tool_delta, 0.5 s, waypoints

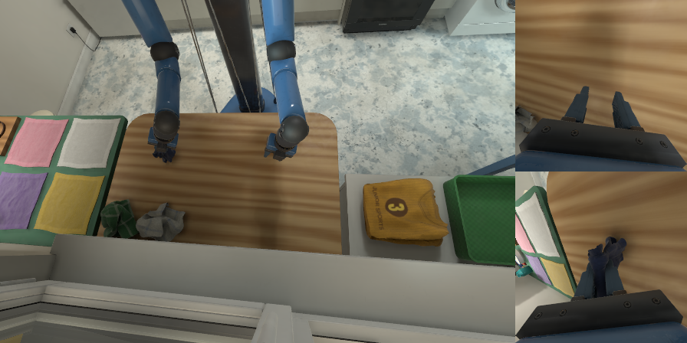R -478 785 378, -54 84 2, 84 54 -3, 19. L -36 788 328, -31 95 7, 93 31 -20, 44. Base. Camera 1028, -11 94 32, 99 12 0

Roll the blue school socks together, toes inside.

R500538503481500500499 B500500500
